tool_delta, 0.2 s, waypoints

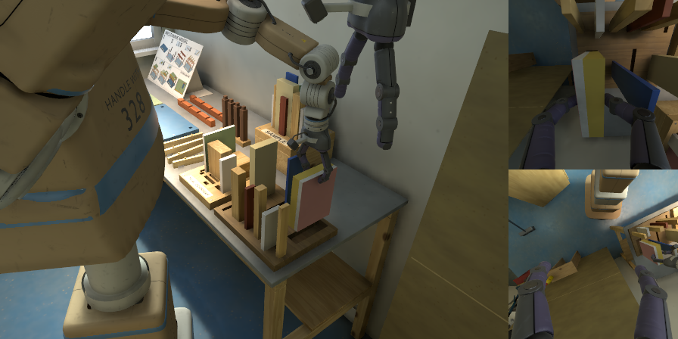R 138 203 455, 0 100 0, -15 0 99, 126, tips 0 -74 146, 0 74 147. L 167 574 860, 6 100 4, -61 0 79, 30, tips 0 21 145, 0 -26 146. Base. Camera 779, 1 55 84, 100 -1 0

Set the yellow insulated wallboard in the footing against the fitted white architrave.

R500500500500500500500 L493505443500500500486t500470485i500544477 B500500499
